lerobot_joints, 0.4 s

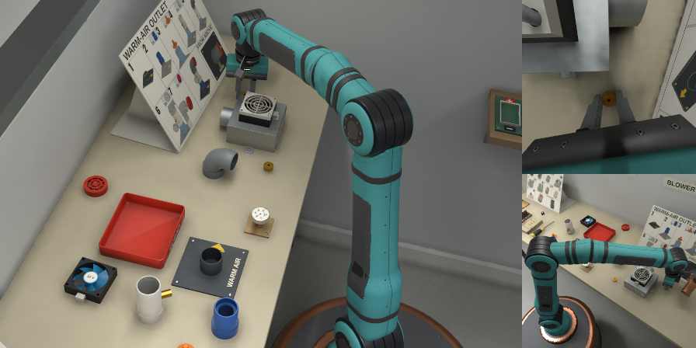R joints 47 11 96 0 73 30, 535 -510 15, 0 0 -100, 97 23 0, 25. Camera 187 1046 1326, 12 -69 -71, -96 -25 8
{"j1.pos": 47.1, "j2.pos": 10.6, "j3.pos": 96.1, "j4.pos": 0.1, "j5.pos": 72.9, "j6.pos": 29.8, "grip.pos": 23}

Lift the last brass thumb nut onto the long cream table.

{"j1.pos": 47.1, "j2.pos": 10.7, "j3.pos": 96.0, "j4.pos": 0.1, "j5.pos": 73.0, "j6.pos": 29.8, "grip.pos": 38}
